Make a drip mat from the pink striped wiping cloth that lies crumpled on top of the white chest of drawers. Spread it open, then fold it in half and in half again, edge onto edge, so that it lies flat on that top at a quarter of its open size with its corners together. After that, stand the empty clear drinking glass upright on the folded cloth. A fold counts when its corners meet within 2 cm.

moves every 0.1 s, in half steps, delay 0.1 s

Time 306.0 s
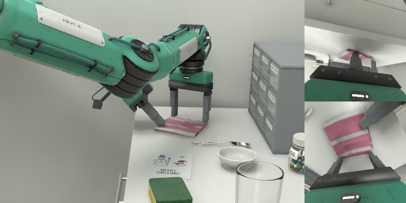C517 R531610579501600499416501555085e492557494 L513610565567574501499501600000e398534601

R494470503 L488474482
R492476499500498500500 L482466468502498502500
R488484500500496500500 L475468455
R486492500 L470480448500498502500
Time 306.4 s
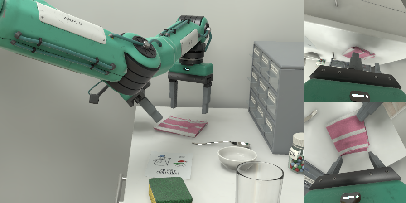C517 R530605579500600499415501553085e493555494 L511605560566575502498500600000e398531602

R486496502 L470490448500496502500
R488498502 L475496457
R490498501 L484498470500498500500
R494498499 L492498485
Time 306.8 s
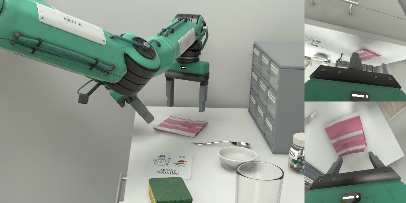C517 R528604580500600499415500552085e492556494 L505603550565576503495500600000e399530601

hold
L496500500
hold
R496498500500502500460
